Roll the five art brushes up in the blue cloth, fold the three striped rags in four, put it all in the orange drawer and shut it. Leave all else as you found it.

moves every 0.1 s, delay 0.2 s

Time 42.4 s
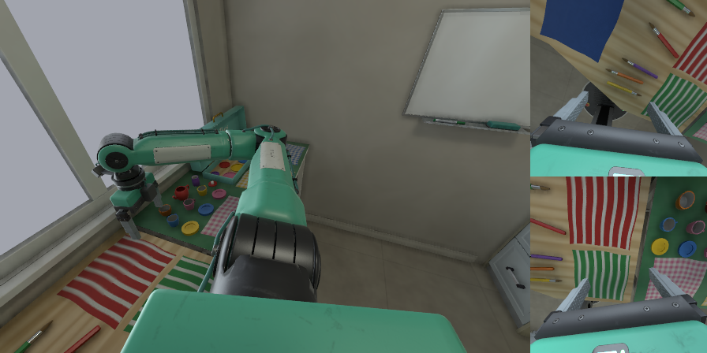C535 R419612357500600501507499600110e503570393 L411606252500600500508500600110e392563162 E415535

B512566454
B511561457
R501499500 B509554462
B507547467
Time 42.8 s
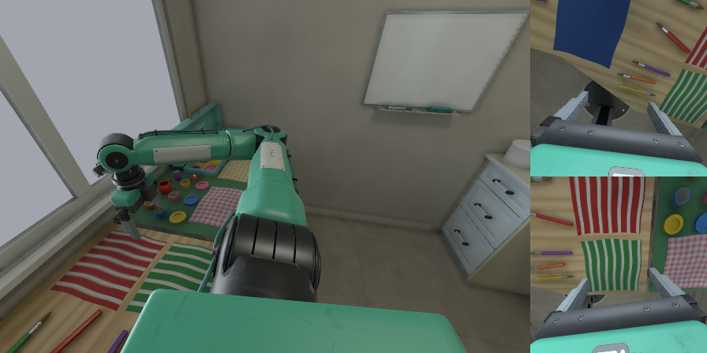C535 R419612358500600501507499600110e504570394 L411606253500600500508500600110e392563164 E415535

B506536475
B504524483
B502512492
hold
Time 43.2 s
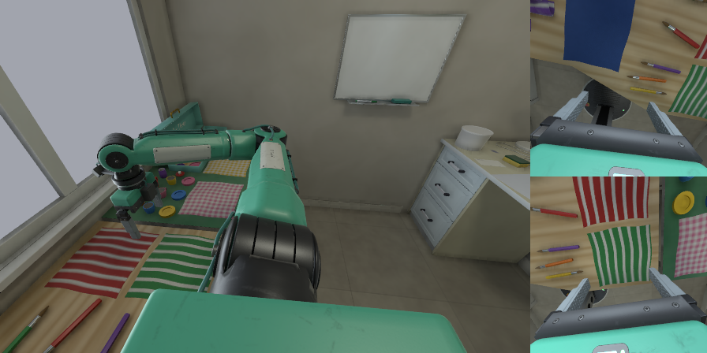C535 R419612358500600501507499600110e504570394 L411606253500600500508500600110e392563164 E415535

hold
hold
hold
hold
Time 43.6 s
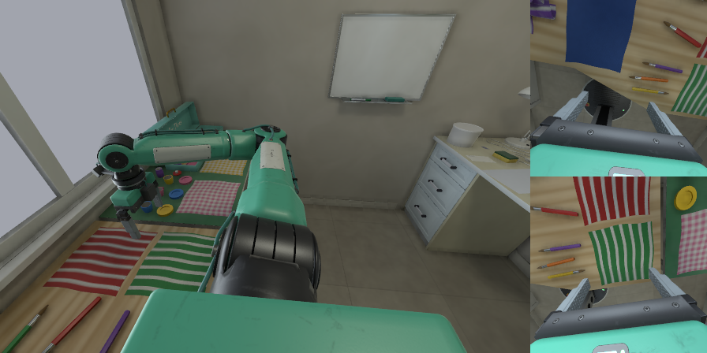C536 R419612357500600500507500600110e504570392 L411606253500600499508501600110e392563163 E415535

hold
hold
hold
E503500
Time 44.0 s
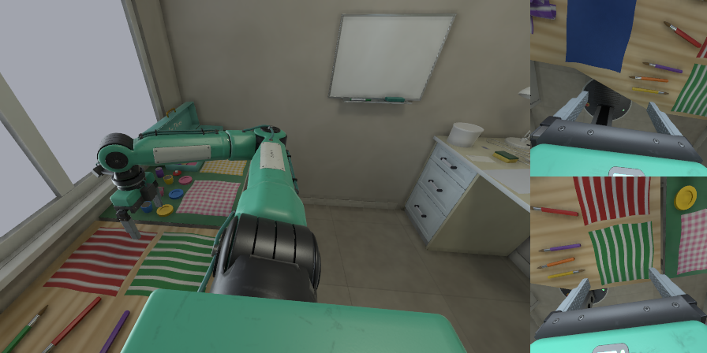C535 R419612357500600501507499600110e504570393 L411606253500600500508500600110e392563163 E415535

E518503
E544509
E576515
E608522
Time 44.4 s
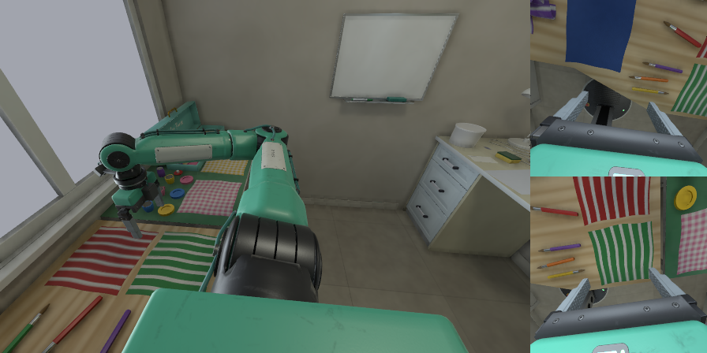C536 R423612360500600501511499599110e509570393 L412606256500600500511500599110e390563166 E417535

E634527
E653531
E662532
E663532
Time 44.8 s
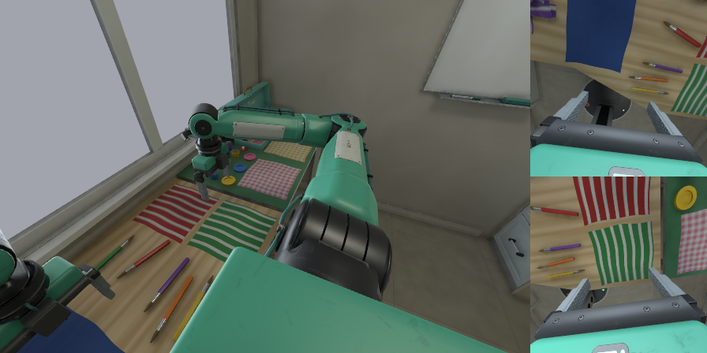C541 R486610382500600500552499585110e578569374 L431604293500600500553500585110e373561221 E442540

E654531
E635527
E608522
E575515
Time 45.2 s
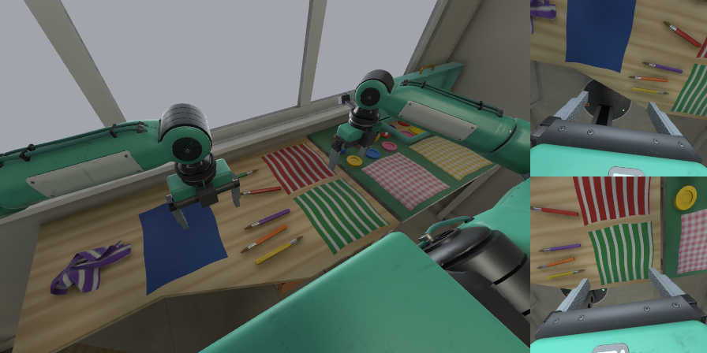C549 R583608360501600500594499534110e650566297 L484602325500600500594500533110e395559305 E481548

hold
hold
hold
hold
